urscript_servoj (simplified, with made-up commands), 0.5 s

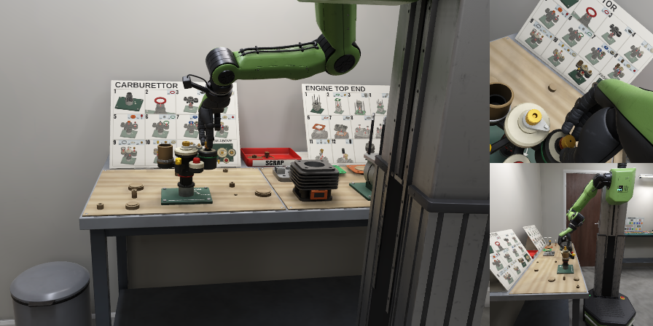R joints -26 39 119 -90 95, 291 -407 150, -1 4 -100, 23 -97 -4, 16, tips 13 30 124, 24 61 125, 6 60 124, -10 41 59. Torso joints 859. Base. Camera 221 719 414, -2 -96 -27, -100 1 4
servoj([-0.4573, 0.6877, 2.0683, -1.5675, 1.6617])
rq_move(213)
set_thumb([0.013, 0.030, 0.124])
set_index([0.024, 0.061, 0.125])
set_middle([0.006, 0.060, 0.124])
set_ring([-0.010, 0.041, 0.059])
set_torso([0.859])
set_base([0.000, 0.000, 0.0000])

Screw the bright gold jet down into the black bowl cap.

servoj([-0.8401, 1.1037, 2.0310, -0.6891, 1.3416])
rq_move(215)
set_thumb([0.012, 0.030, 0.124])
set_index([0.024, 0.061, 0.124])
set_base([0.000, 0.000, -0.0004])
